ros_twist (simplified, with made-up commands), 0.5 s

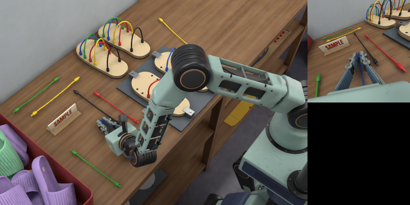R 582 273 21, 86 -22 -46, -24 -97 1, 10. Base. Camera -46 761 1191, 38 -46 -80, -77 -63 0

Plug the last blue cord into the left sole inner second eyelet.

twist: {linear: {x: -0.036, y: -0.048, z: 0.077}, angular: {x: 0.10, y: 0.45, z: -0.06}}
gripper: {position: 0.000}
cmd_vel: {linear: {x: 0.000, y: 0.000}, angular: {z: 0.000}}
